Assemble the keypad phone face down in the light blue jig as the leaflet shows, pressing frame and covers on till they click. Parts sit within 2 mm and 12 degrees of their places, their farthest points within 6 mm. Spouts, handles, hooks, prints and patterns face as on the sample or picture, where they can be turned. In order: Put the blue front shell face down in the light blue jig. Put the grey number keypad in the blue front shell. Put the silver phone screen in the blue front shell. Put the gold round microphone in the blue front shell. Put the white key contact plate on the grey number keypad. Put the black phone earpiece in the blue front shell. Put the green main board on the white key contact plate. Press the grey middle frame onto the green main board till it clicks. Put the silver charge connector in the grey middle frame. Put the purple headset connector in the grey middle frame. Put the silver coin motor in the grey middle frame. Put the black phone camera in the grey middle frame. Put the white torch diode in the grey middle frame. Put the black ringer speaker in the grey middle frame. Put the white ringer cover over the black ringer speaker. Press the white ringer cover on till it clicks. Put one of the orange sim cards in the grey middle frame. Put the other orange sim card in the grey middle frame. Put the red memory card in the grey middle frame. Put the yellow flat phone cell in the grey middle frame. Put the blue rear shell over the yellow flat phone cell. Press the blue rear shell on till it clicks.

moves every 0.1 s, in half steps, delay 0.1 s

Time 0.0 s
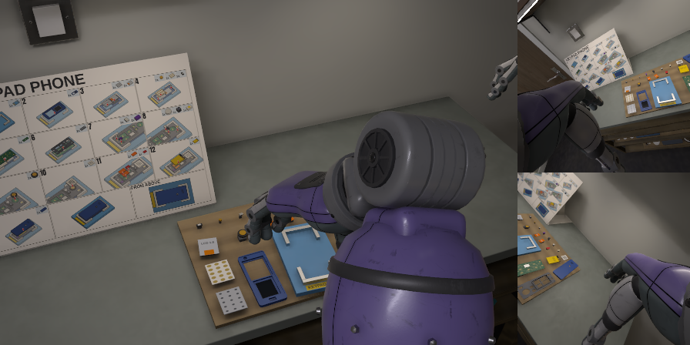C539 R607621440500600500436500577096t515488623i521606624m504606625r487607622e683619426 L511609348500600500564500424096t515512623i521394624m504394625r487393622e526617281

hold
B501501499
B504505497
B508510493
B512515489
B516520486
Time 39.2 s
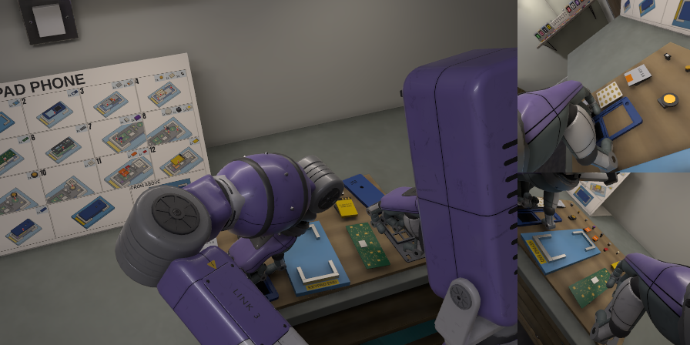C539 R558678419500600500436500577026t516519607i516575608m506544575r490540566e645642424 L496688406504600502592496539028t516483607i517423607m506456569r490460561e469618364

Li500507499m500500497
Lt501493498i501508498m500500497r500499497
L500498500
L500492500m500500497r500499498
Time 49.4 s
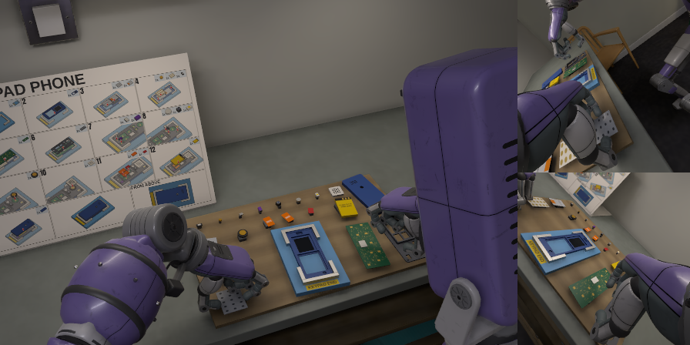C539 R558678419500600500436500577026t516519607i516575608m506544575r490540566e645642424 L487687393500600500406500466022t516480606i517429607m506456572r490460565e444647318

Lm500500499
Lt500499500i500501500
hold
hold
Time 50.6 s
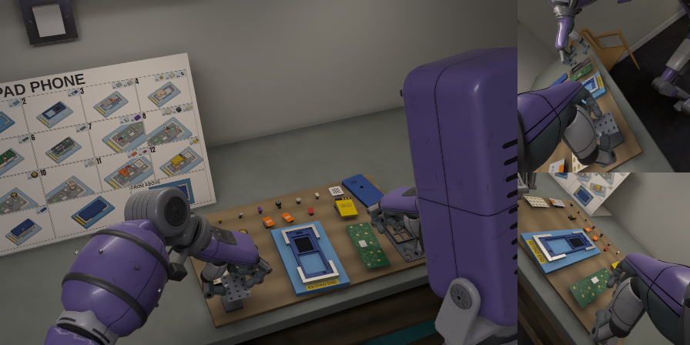C539 R558678419500600500436500577026t516519607i516575608m506544575r490540566e645642424 L492678396500600500406500467019t516477606i517430608m506456572r490460564e444644322

L569492539500506500500e509486564
L579496545500506500500e514490573
L586500549500506500500r500500501e520488582
L586504549499506498500
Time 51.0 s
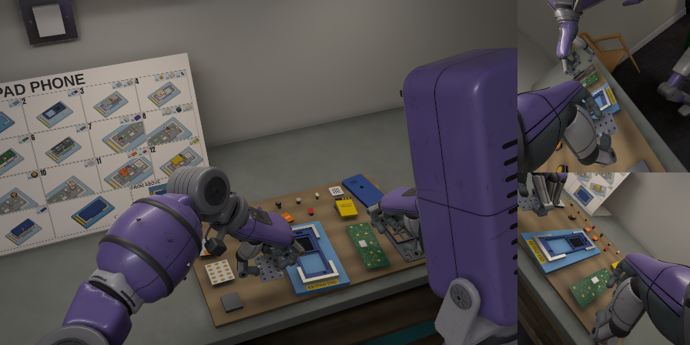C539 R558678419500600500436500577026t516519607i516575608m506544575r490540566e645642424 L507678404500600499404499471019t516477607i517430608m506456572r490460564e448642337

L576508543502506499500
L561512535502504499500
L544518523
L527522513499502498500m500500501
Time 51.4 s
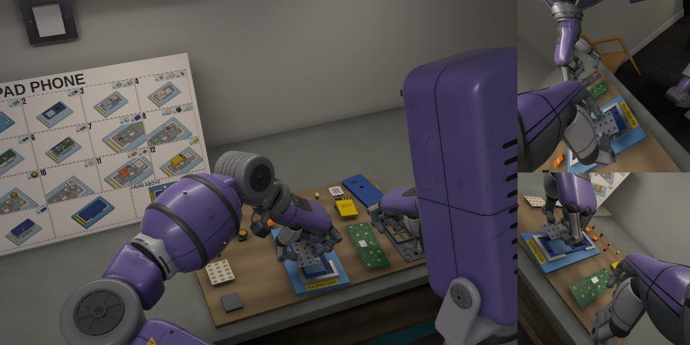C539 R558678419500600500436500577026t516519607i516575608m506544575r490540566e645642424 L521681412500600500403500474019t516477607i517430608m506456572r490460565e453642351

L510520506
L502516501
L500508500
hold
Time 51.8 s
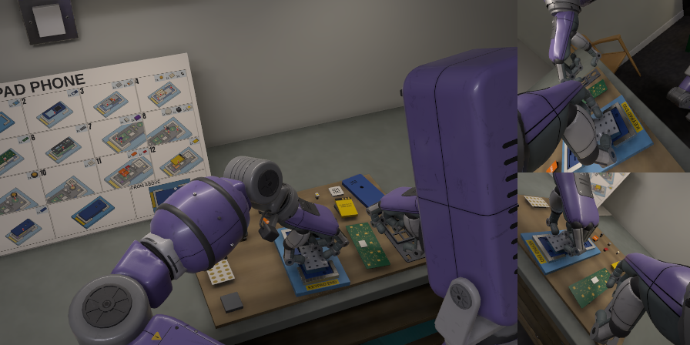C539 R558678419500600500436500577026t516519607i516575608m506544575r490540566e645642424 L522683412500600499403500474019t516477607i517430608m506456573r490460565e453644352

hold
L499502502489500497500
L499506504478498494500e512496522
L499508504482498495500
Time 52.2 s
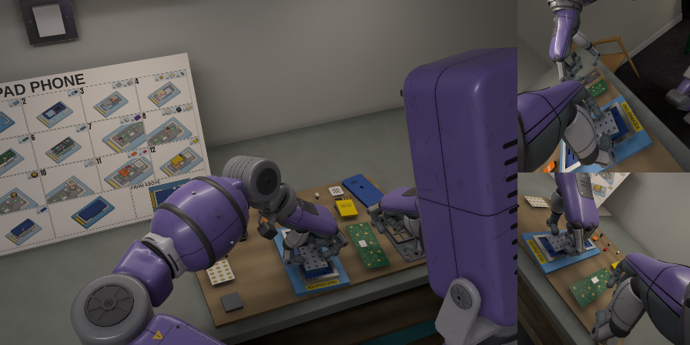C539 R558678419500600500436500577026t516519607i516575608m506544575r490540566e645642424 L522684413503599490404500474019t516477607i517430608m506456573r490460565e454644354

hold
L499502498
hold
hold
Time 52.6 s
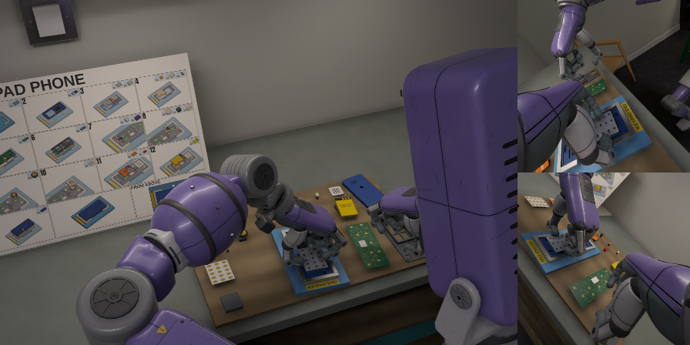C539 R558678419500600500436500577026t516519607i516575608m506544575r490540566e645642424 L522685413504599489404500473019t516477607i517430608m506456573r490460565e455643354

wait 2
L501500498
L500500500
L499502502
hold
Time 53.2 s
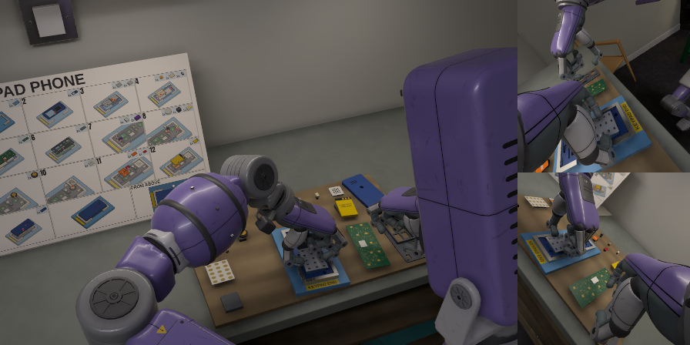C539 R558678419500600500436500577026t516519607i516575608m506544575r490540566e645642424 L522685413504599489404500473019t516477607i517430608m506456573r490460565e455644354

hold
hold
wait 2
Lt500501500i500499500
Lt500502500i500498500
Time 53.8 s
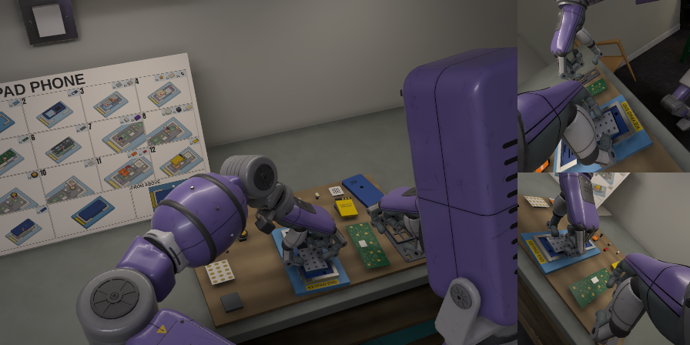C539 R558678419500600500436500577026t516519607i516575608m506544575r490540566e645642424 L522685413504599489404500473019t516477607i517430608m506456573r490460565e455644354

Lt500503500i500497500
Lt500503500i500497500
hold
hold
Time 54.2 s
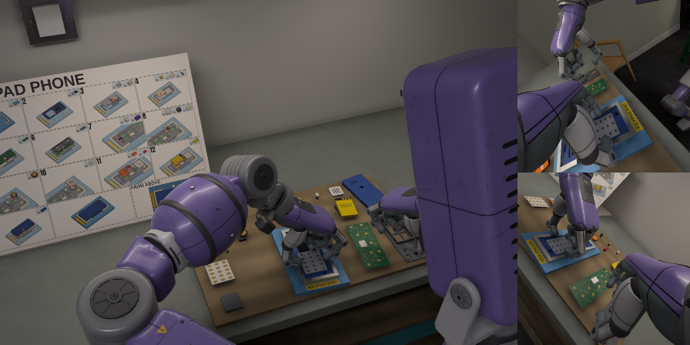C539 R558678419500600500436500577026t516519607i516575608m506544575r490540566e645642424 L522685413504599489404500473025t516481607i517426608m506456573r490460565e455644354

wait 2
L500494500
L500488500
L500486500
L500488500t500499500m500500501r500500501
